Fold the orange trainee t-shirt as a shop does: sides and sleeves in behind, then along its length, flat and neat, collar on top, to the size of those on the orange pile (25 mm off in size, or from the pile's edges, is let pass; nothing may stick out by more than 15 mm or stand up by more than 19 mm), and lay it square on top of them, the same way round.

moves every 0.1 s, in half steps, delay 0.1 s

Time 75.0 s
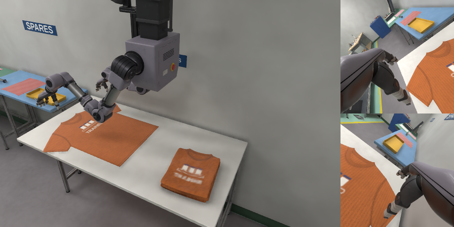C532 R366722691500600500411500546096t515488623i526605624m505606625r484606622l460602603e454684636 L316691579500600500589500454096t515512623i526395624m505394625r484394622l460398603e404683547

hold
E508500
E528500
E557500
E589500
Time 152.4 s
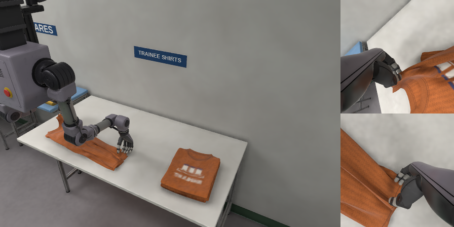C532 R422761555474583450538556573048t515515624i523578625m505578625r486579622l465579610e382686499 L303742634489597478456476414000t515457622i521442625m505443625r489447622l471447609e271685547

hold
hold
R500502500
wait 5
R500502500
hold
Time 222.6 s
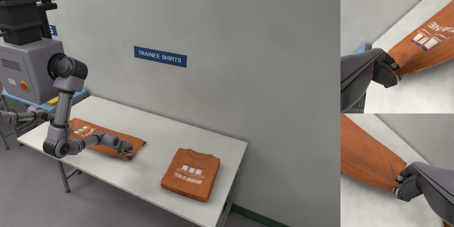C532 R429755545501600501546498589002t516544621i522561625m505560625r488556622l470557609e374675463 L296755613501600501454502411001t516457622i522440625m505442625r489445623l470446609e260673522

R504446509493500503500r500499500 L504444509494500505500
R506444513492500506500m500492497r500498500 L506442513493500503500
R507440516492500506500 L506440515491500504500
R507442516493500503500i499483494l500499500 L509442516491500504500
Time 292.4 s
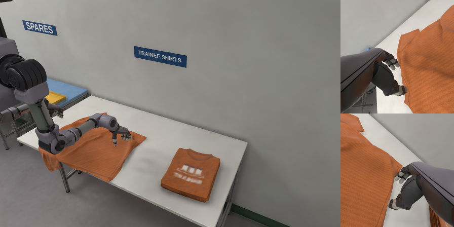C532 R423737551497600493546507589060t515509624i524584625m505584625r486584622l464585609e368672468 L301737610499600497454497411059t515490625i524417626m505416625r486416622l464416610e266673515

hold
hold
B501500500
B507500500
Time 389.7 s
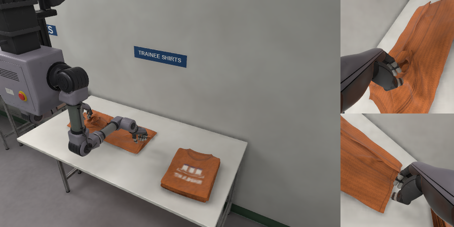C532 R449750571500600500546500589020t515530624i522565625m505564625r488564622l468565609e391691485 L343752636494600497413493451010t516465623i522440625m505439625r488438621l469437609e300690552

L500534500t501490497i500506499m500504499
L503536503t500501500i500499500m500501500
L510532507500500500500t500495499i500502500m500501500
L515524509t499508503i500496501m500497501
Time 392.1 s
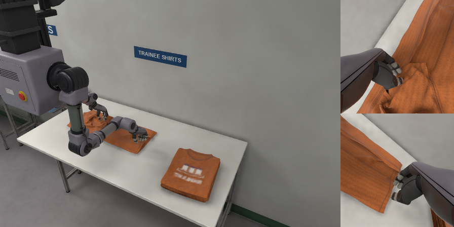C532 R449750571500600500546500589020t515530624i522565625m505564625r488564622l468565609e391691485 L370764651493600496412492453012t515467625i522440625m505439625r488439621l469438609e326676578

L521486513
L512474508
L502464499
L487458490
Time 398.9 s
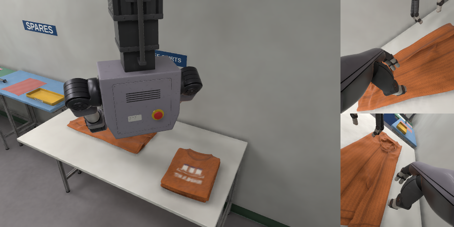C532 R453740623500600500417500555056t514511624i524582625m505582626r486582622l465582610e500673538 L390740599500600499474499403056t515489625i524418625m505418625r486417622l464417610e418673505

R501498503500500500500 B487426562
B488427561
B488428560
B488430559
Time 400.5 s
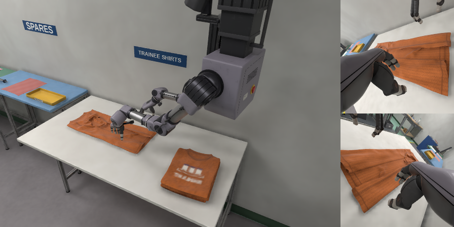C532 R461740625501600500400501497056t514511624i524582625m505582626r486582622l465582610e547673581 L424740569501600499535499406056t515489625i524418625m505418625r486417622l464417610e498673508

B494472524
B495476521
B496480517
B496484513
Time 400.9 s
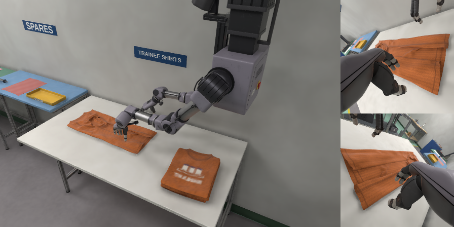C532 R462739626500600500400500490056t514511624i524582625m505582626r486582622l465582610e550673587 L428740567501600499541499409056t515489625i524418625m505418625r486417622l464417610e506673511

B497489510
B498494506
hold
hold
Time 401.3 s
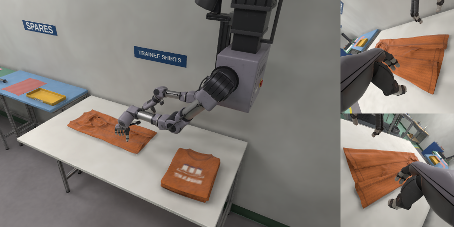C532 R462739626500600500401500488056t514511624i524582625m505582626r486582622l465582610e551673589 L430739566501600499543499410056t515489625i524418625m505418625r486417622l464417610e509673511

hold
B502500500
B506502501
B513505501
B520509500
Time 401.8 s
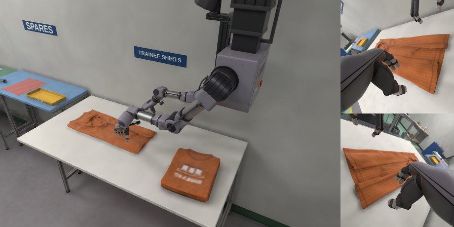C532 R460740626500600500401500487056t514511624i524582625m505582626r486582622l465582610e549673589 L428740566501600499544499410056t515489625i524418625m505418625r486417622l464417610e506673512

B527511500
B533514501
B539516501
B544518501
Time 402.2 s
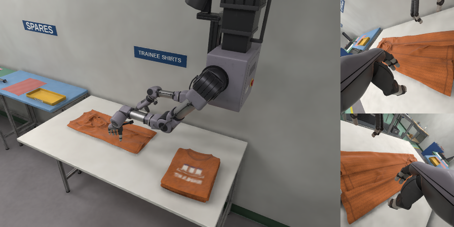C532 R447740627500600500401500487056t514511624i524582625m505582626r486582622l465582610e533673591 L415740567501600499544499410056t515489625i524418625m505418625r486417622l464417610e491673513

B548520501
B553523502
B557524502
B561525502
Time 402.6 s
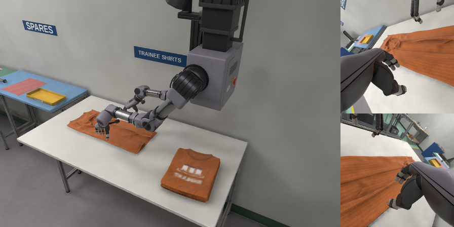C532 R423740628500600500401500487056t514511624i524582625m505582626r486582622l465582610e509673593 L391740569501600499544499410056t515489625i524418625m505418625r486417622l464417610e467673515

B563526501
B565528501
B566528501
B568529502
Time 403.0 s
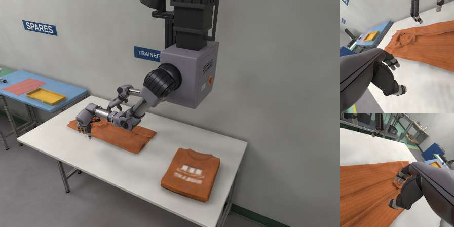C532 R393739631500600500401500487056t514511624i524582625m505582626r486582622l465582610e479673595 L361739571501600499544499410056t515489625i524418625m505418625r486417622l464417610e437673517

B567528502
B566528502
B564527501
B562526501
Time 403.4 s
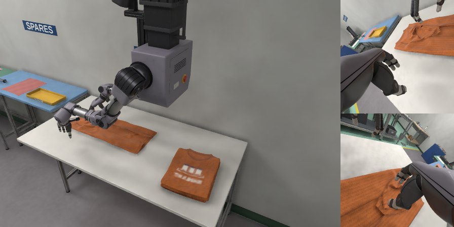C532 R360739633500600500401500486056t514511624i524582625m505582626r486582622l465582610e447673598 L329739573501600499545499411056t515489625i524418625m505418625r486417622l464417610e405673520

B559525502
B557524502
B552522501
B549520501
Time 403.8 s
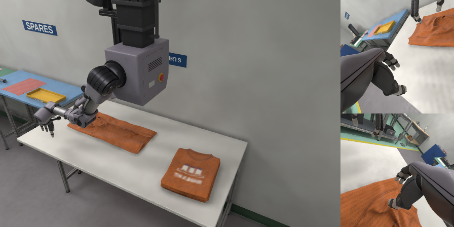C532 R332739634500600500401500486056t514511624i524582625m505582626r486582622l465582610e420673600 L301739574501600499545499411056t515489625i524418625m505418625r486417622l464417610e379673522

B543518501
B538516501
B531513501
B525510501
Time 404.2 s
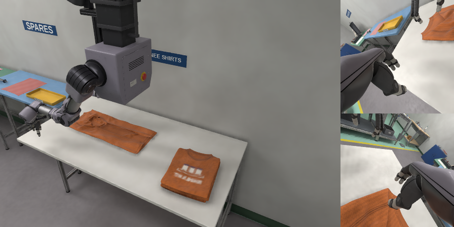C532 R312739636500600500401500485056t514511624i524582625m505582626r486582622l465582610e401673601 L282739576501600499546499411056t515489625i524418625m505418625r486417622l464417610e361673523

B519508500
B513506500
B507503500
hold
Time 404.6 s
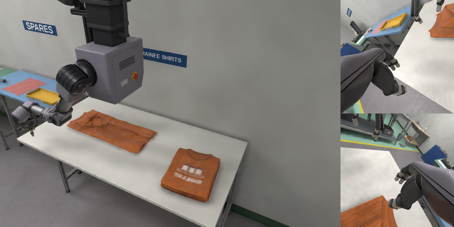C532 R304739636500600500401500485056t514511624i524582625m505582626r486582622l465582610e395673602 L273739576501600499546499411056t515489625i524418625m505418625r486417622l464417610e354673523

hold
hold
hold
hold
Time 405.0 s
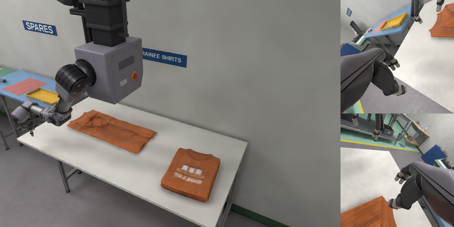C532 R304739636500600500401500485056t514511624i524582625m505582626r486582622l465582610e395673602 L274739576501600499546499411056t515489625i524418625m505418625r486417622l464417610e354673523

hold
R522504495500496500500t501501500i500499500m500499500r500499500
R542510492500490500500t501505500i500496500m500495500r500496500l501497500
R559518489501486497500t500508500i499492500m500492500r501492500l501493500
R561518488501484497500t500510500i499490500m500490500r501490500l502491500
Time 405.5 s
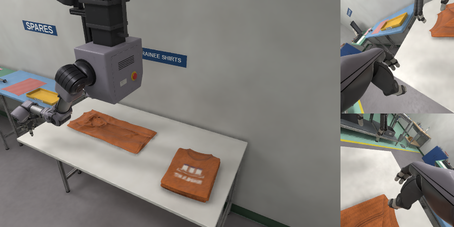C532 R310741635500600501402501480051t515513624i523580625m505579626r486580622l465581610e401678600 L274740576501600499546499411056t515489625i524418625m505418625r486417622l464417610e354673523

R563518485499482498500t500511500i499489500m500489500r501489500l502490500
R562520486499480498500t500510500i499489500m500489500r501489500l502490500
R559524489501478497500t500510500i499489500m500489500r501489500l502489500
R554526489501478497500t500510500i500495500m500494500r501494500l501495500
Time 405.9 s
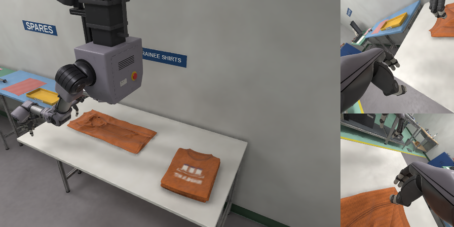C532 R324745632501600502406502467025t515526625i522566625m505566626r487567622l467568610e412684598 L274740576501600499546499411056t515489625i524418625m505418625r486417622l464417610e354673523

R548528490499478498500t500504500i500495500m500495500r500495500l501495500
R540528491499478498500t500504500l501497500
R532528493501476497500t500503499i500497499m500497499
R528530494501476497500t501510497i500494498m500497498
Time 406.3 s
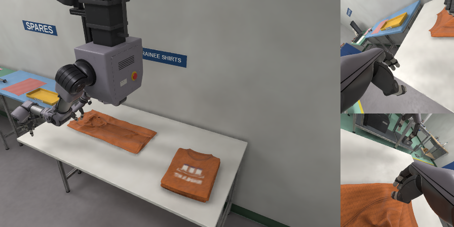C532 R334751630502600503413503451012t515533625i522560626m505559626r488560622l469562610e417686599 L274739576501600499546499411056t515489625i524418625m505418625r486417622l464417610e354673523

R521528497499478498500t500501500i500499500m500500499
R515528500499480498500i500501501
R510526502501482497500m500502501
R507526501501484497500
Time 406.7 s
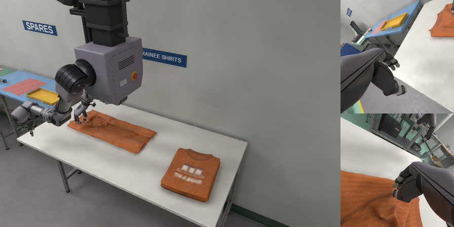C532 R338757630503600503422505438008t515536624i521559625m505559625r488560622l469561610e416685602 L274739576501600499546499411056t515489625i524418625m505418625r486417622l464417610e354673523

R506522504501486497500
R505518507500488500500
R508512514
R515504524500498500500
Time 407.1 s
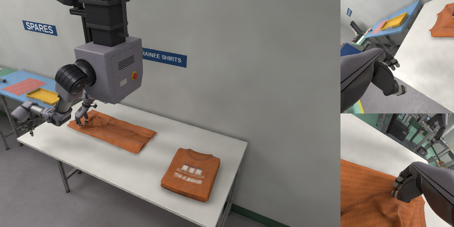C532 R339762630504600504428505430010t515535624i522559625m505560625r488560622l469561610e413683605 L274739576501600499546499411056t515489625i524418625m505418625r486417622l464417610e354673523

R517500529
R517502529
R517502529
R518500527
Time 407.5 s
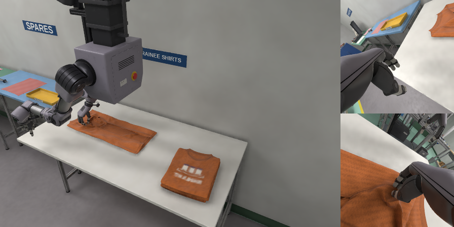C532 R343762637504600504429506430010t515535624i522559625m505560625r488560622l469561610e415683610 L274739576501600499546499411056t515489625i524418625m505418625r486417622l464417610e354673523

R519500529
R519502529
R517502529
R517500528
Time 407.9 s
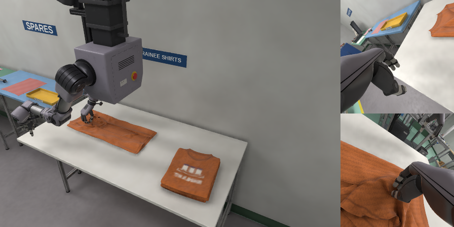C532 R347762643504600504429506430010t515535624i522559625m505560625r488560622l469561610e418683614 L274739576501600499546499411056t515489625i524418625m505418625r486417622l464417610e354673523

R517500529
R519502529
R519502529
R519502529
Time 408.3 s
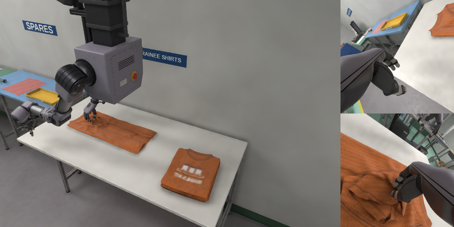C532 R351763649504600504429506430010t515535624i522559625m505560625r488560622l469561610e420682618 L274739576501600499546499411056t515489625i524418625m505418625r486417622l464417610e354673523

R517500528
R517500529
R517500529
R517500529
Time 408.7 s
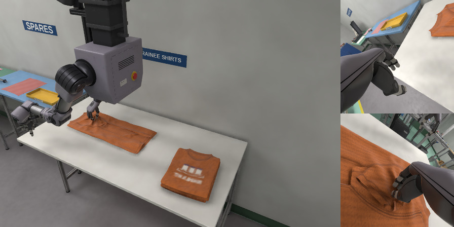C532 R355763655504600504429506430010t515535624i522559625m505560625r488560622l469561610e421680623 L274739576501600499546499411056t515489625i524418625m505418625r486417622l464417610e354673523

R517502528
R517502529
R517500529
R517498528
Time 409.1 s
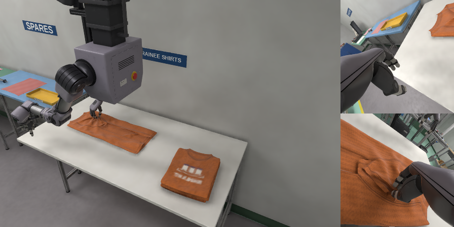C532 R359763662504600504429506430010t515535624i522559625m505560625r488560622l469561610e421678627 L274739576501600499546499411056t515489625i524418625m505418625r486417622l464417610e354673523

R513488520
R508472512
R501458502
R496446491
